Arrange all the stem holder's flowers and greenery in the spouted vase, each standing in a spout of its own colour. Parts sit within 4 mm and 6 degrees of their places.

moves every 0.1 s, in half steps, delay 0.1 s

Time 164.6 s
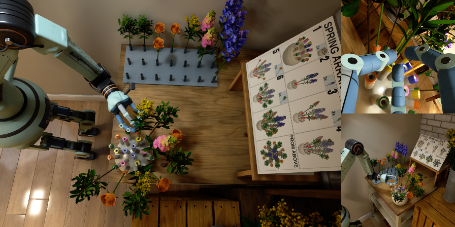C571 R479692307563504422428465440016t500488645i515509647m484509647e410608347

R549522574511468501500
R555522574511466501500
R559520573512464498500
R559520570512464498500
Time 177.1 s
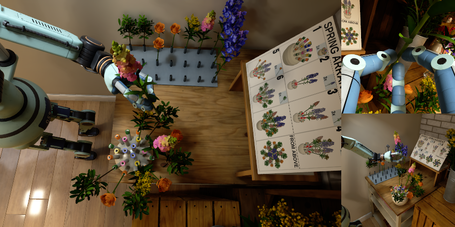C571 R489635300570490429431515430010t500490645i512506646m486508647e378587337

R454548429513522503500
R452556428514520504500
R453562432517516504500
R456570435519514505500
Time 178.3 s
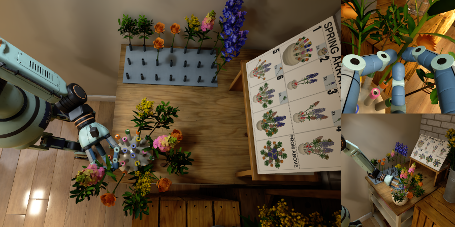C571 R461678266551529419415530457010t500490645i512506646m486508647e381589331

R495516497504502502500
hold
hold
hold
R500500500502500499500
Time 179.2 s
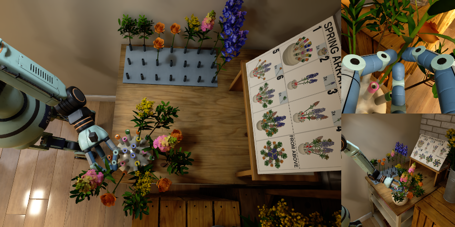C571 R461681266551532420415534460010t500490645i512506646m486508647e382589330

R504508505
R503510503
R503510503
R503510503
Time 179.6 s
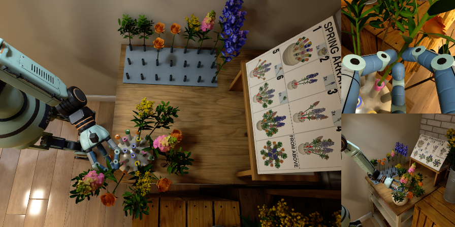C571 R461683267551534421416537461010t500490645i512506646m486508647e383589330

R501510504
R501510504
R503510503
R503510503
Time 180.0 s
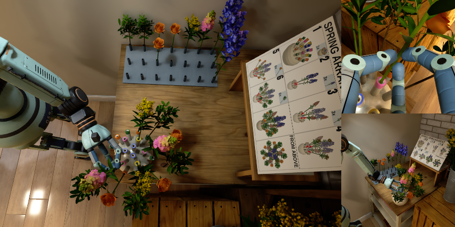C571 R462685267551534421416537461010t500490645i512506646m486508647e385590330

R503510503
R503510503
R503510503
R501510504
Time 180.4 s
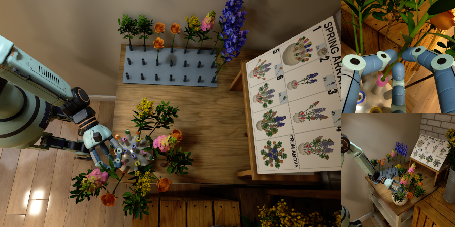C571 R462687268551534421416537461010t500490645i512506646m486508647e387592330

R501510504
R503510503
R503510503
R501510502
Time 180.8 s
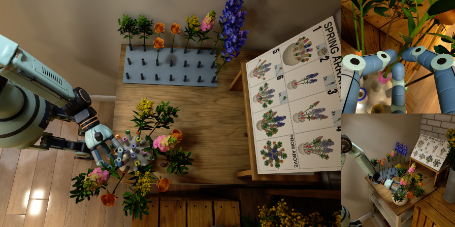C571 R463690269552534421416537461010t500490645i512506646m486508647e389593329

R501510502
R503510503
R503510503
R501510504
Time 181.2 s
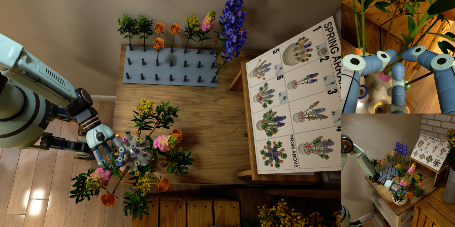C571 R463692270551534421416537461010t500490645i512506646m486508647e391594329

R501510504i500501501m500499499
R503510503
R500500500i499501501m500498499
Ri497499500m499496499
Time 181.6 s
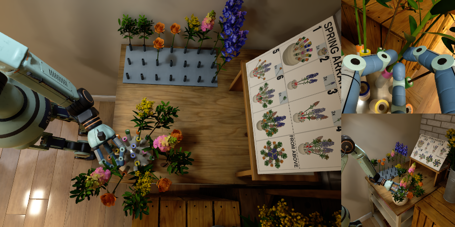C571 R463693270551534421416537461011t500491645i513508647m488509646e393594329

Ri497497499m498495499
Ri497494497m498494499
hold
hold
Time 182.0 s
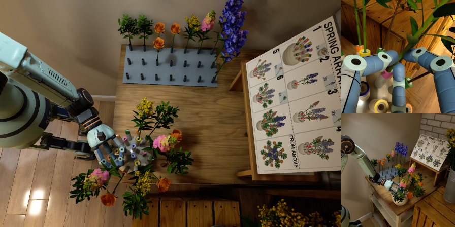C571 R463693270551534421416537461010t500491645i511508647m486509646e392594329

Ri501498500m501499501
Rt500502499i500499500m500499500
R499500498t500499500i499500500m499500500
Rt500497500i501501499m497500499
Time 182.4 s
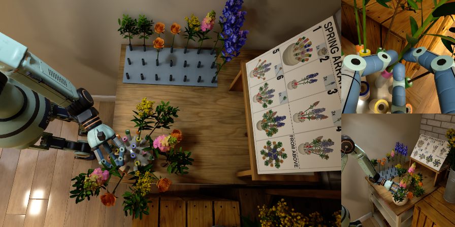C571 R463693270551534421416537461011t500491645i512509647m487509647e392594329

Ri502501500m497501500
hold
hold
Rt500497501i502500500m501499500
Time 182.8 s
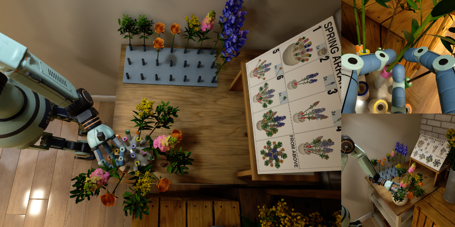C571 R463693270551534421416537461016t500488645i513510647m484510647e392594329

R500500503t500496501i501499499m502498500
R493496511t500496501
R488492523
R486488536500498500500
R489484546499494498500
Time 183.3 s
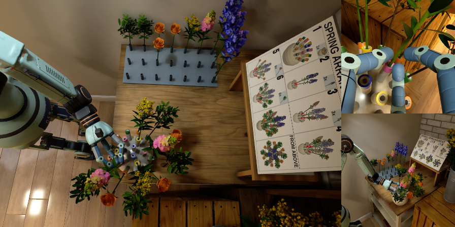C571 R461691275552534422416537460017t500484646i514509646m486508647e390593331

R497482562496486498500
R512484576493480501500
R527492582493476501500
R543502582492474499500
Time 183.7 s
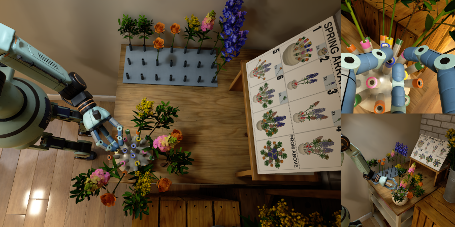C571 R463688290562530428422535448017t500484646i514509646m486508647e386591335

R554512580490474501500
R561520579490472501500
R566524575490472501500
R568526571493472501500
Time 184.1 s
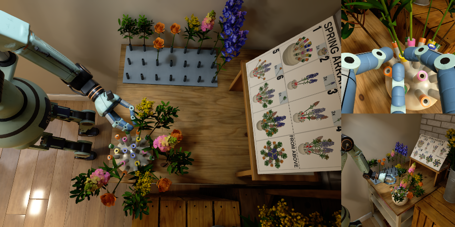C571 R476692308575525440434530431017t500484646i514509646m486508647e395596340

R569530570493474501500
R571530569490474501500
R572530567490472501500
R574528566490472501500
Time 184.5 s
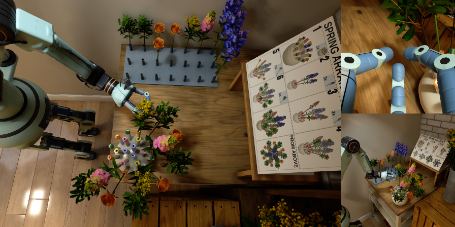C571 R492698324586522453449524418017t500484646i514509646m486508647e406604344

R576528562490472501500
R578526562489472499500
R581526560489470499500
R582524557490470501500
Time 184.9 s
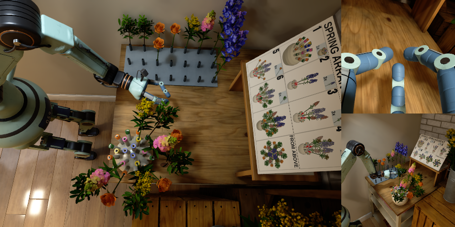C571 R509704338593519470467517407017t500484646i514509646m486508647e415613347

R582522557489470499500
R583522555489470499500
R583524555489470499500
R585522554490470498500
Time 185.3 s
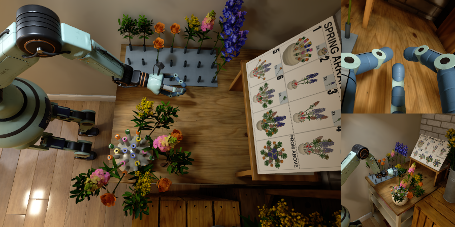C571 R527708352598517489487509401017t500484646i514509646m486508647e423623348

R583522555490470498500
R582520554490470498500
R575520546492474499500
R562518537493480501500
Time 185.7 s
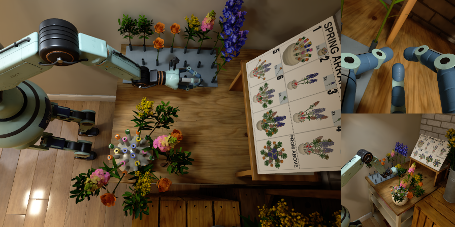C571 R545713364599515507507502400017t500484646i514509646m486508647e430635348

R545512522496486501500
R529506510
R513502503
hold
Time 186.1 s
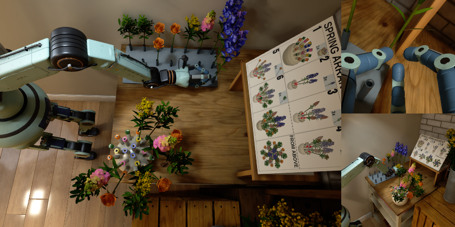C571 R551715368598516513513500401017t500484646i514509646m486508647e432641348

hold
hold
R507500499
R514500501
R524500503
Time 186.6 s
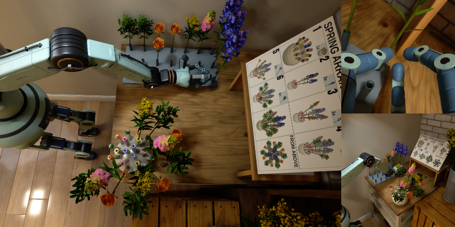C571 R552715368598516513513500401017t500484646i514509646m486508647e432642348

R532502504503500500500
R535502504
R532502504503500500500
R527502504
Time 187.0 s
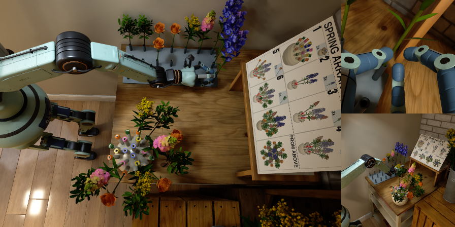C571 R559715369598516513513502401017t500484646i514509646m486508647e434648349

R517502501
R508500501
hold
hold
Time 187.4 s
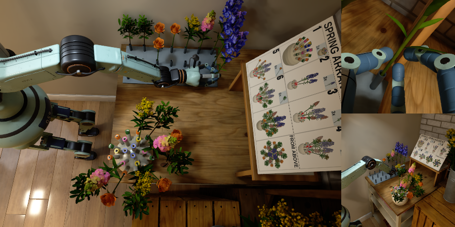C571 R562715370598515513513502401017t500484646i514509646m486508647e435650349

hold
R498502501
R498502504
hold
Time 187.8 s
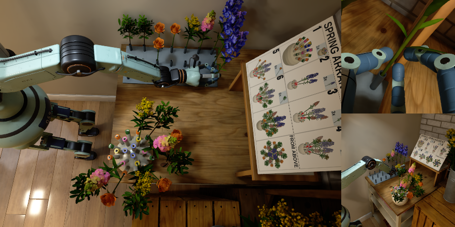C571 R562716370598515513513503401017t500484646i514509646m486508647e435650349

hold
hold
Rt500508498i498498500m501499500
Rt500509496
Rt500509496
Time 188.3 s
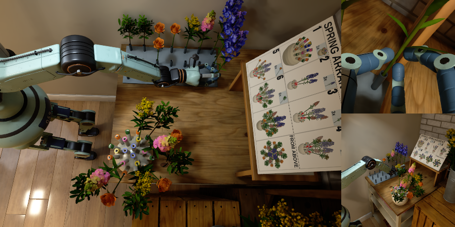C571 R562716370598515514513502401012t500488645i513508646m486508647e435650349

Rt500509496i498498500
Ri498497500
Ri498496500
Ri498495500
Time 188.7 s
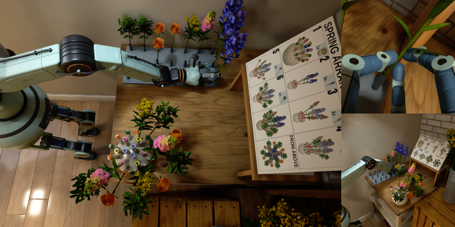C571 R562716371598515514513503401011t500491644i512508647m487508647e435650349

Ri499494499m500498500
Ri499493498
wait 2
R500500500
R501498502
R501488502
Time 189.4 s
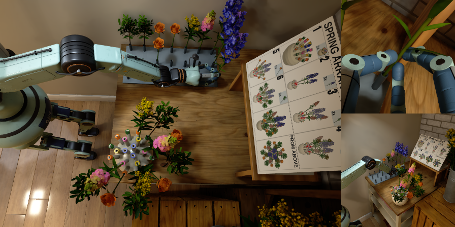C571 R562716371598515513513503401010t500490645i512507647m486508647e435650349

R500474500
R500460500
R500450500
R500452497
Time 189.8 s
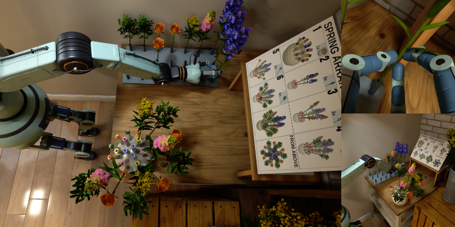C571 R562708371598515513513503401010t500490645i512507647m486508647e433644349

R498454494500502500500
R489452481500508500500
R479446466500512500500i500501499m500498499
R468436449499518498500i500502499m500497499
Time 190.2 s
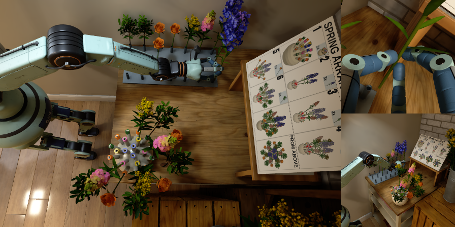C571 R560697366598515509508503400010t500491644i512507647m487509647e430635348

R460430440499522498500i500502499m499495498
R456428435499524498500i500499499m499494498
R454428436499526498500i499496499m500493498
R456426438496526498500i499493499
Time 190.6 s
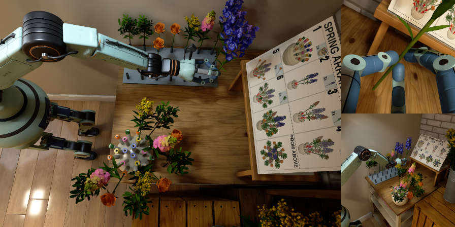C571 R551681352599514492491502400011t500492644i512510647m486508646e421620345

R455426441495524497500
R454424439493524495500
R455424441495524497500
R454424442496526495500
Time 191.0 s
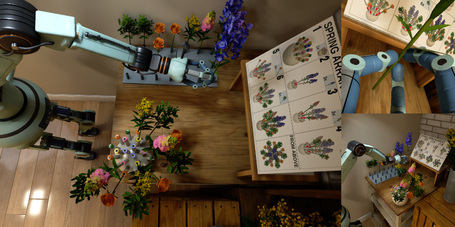C571 R541665339596510475475498403010t500491644i512508647m486508646e410608343

R451424442496526495500
R448426442496524495500
R445430441495526497500
R443434438495526497500
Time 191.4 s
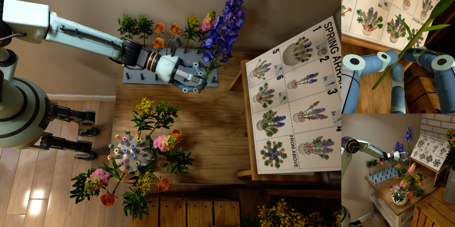C571 R529649325590506458458496409010t500491644i512508647m486508646e399599341

R440438438497526497500
R435448435499528498500
R431458433499528498500
R431470433500528500500
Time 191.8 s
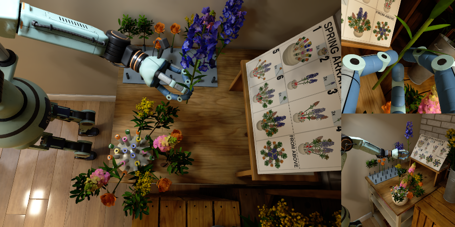C571 R515637311581504441441496419010t500491644i512508647m486508646e389592338

R432482434500528500500
R431496433501528502500
R431506433504526502500
R434518438504522502500
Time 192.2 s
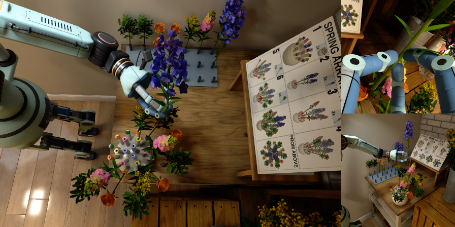C571 R500636296568506427427496431010t500491644i512508647m486508646e381589337

R440526444504520502500
R445538447504518502500
R449546452505514503500
R453560456508510504500
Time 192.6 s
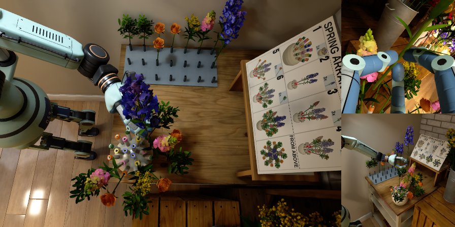C571 R487644284559509420420497441010t500491644i512508647m486508646e379588335

R457572461510506502500
R463582468511502504500
R468586477515498506500
R472586485517494504500
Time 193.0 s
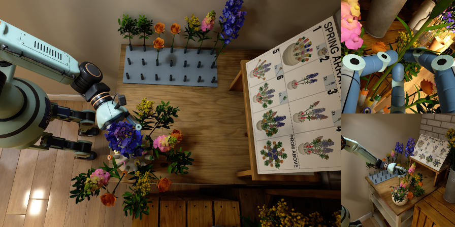C571 R478661277557518420419500442010t500491644i512508647m486508646e381588334

R475578489514494504500
R486558493511496504500
R495536497
R499516498504500502500
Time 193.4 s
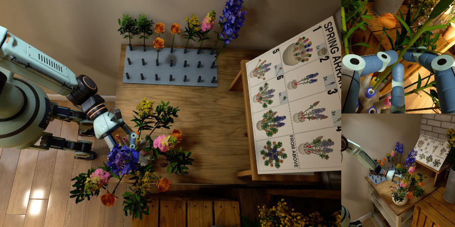C571 R475674275560525424421503439010t500491644i512508647m486507646e384590332

R499504498
hold
R500500500
hold
R503502503496500501500
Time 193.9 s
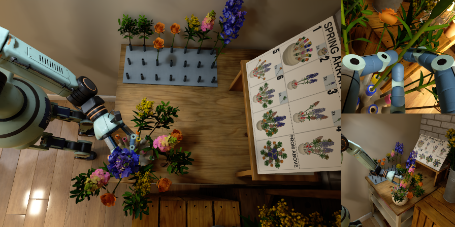C571 R475675275559526424421503439010t500491644i512508647m486507646e384590332

R503504503493500501500
R503506503492498499500
R503506503492498499500
R503508503
